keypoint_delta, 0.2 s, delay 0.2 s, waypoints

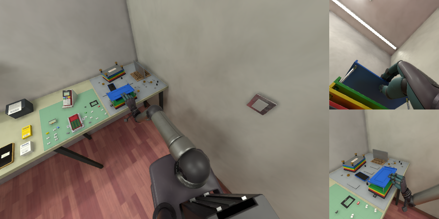R -341 648 639, -62 -26 74, 17 -97 -19, 0, tips 14 39 124, 23 54 126, 5 54 125, -10 43 56, -22 42 51. Base. Camera 1599, 0 80 60, 100 0 0

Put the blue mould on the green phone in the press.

R502487498498537502494536507t501509497i499491496m501492496r501499501l501500500 B500500500
